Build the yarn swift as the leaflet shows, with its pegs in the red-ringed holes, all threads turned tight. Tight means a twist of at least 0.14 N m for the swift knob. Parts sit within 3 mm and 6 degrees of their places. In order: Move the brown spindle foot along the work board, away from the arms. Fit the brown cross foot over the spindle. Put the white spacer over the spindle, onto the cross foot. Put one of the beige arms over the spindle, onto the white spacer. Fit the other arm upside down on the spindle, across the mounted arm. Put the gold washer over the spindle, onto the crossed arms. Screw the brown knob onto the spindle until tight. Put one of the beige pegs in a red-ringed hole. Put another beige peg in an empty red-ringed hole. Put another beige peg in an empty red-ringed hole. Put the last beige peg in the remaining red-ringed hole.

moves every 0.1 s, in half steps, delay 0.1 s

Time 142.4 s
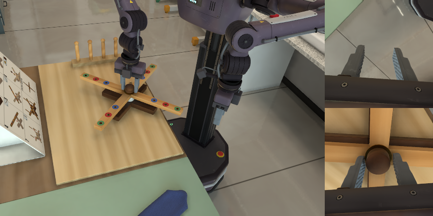C542 R484694492500600500600500494043e455579544 L561669432500600500541500591044e630580449

R501498502500386500500e497508499
R499500503500388500500e501504497
R499498503499386498500e503504496
R499498503499386498500e504500495
R499498503500388500460e501504497
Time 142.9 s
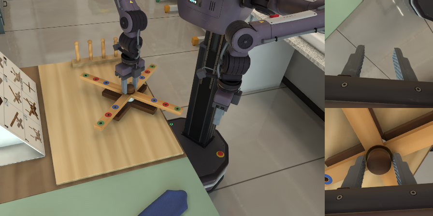C542 R484694492500600500552500585043e455579544 L561669432500600500541500591044e630580449

R500500504500416500460
R500500504500462500460
R501498502500492500462
hold
R499498503500532500500
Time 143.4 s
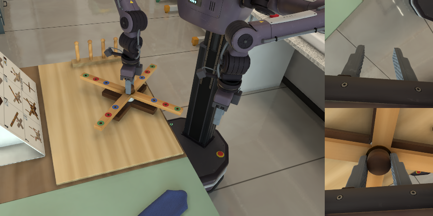C542 R484694492500600500517500599034e455579544 L561669432500600500541500591044e630580449

R499500503500580500500
R499502503500608500500
R499502503498616501500
R501502502498618501500
R501502502500618500500
